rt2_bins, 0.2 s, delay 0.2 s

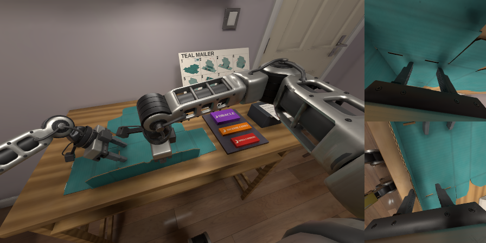R 386 -33 75, 25 0 -97, 97 0 25, 51. L 470 106 18, 1 -59 -81, 100 1 0, 59. Base. Head -17 41. Camera 119 -25 434, 72 -22 -66, -29 -96 0

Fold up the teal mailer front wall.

0 141 128 116 129 146 127 139 128 128 128 128 128 128 116 128 128 128 128 128
